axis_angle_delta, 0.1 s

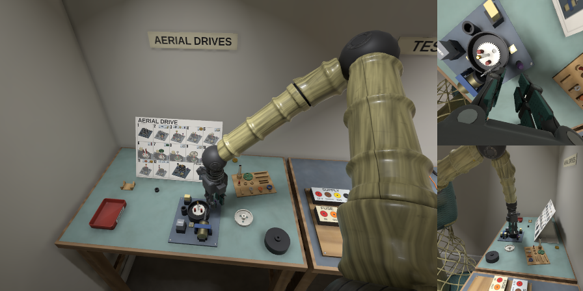R 597 -270 918, 0 0 -100, 12 -99 0, 29. Base. Head -28 39. Camera 126 -41 1633, 69 -36 -64, -46 -89 0

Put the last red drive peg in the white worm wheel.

position: 1.2 -2.4 -0.2; rotation: -0.03 0.02 -1.00 15.0
base: 0.0 0.0 0.0
